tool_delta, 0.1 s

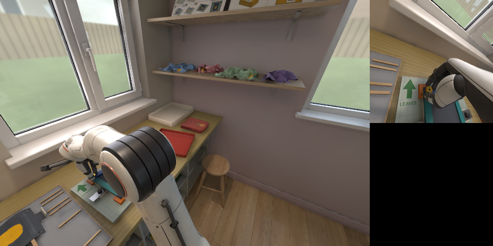R -475 587 509, 1 100 0, -54 1 84, 16, tips 22 47 176, 33 84 178, 8 83 177, -15 61 80, -31 59 73. Base. Camera 1452, 0 49 87, 100 0 0

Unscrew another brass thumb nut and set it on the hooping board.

R499500500499501478485t500515496i498491497m500494498r500501500l501500500 B500500500
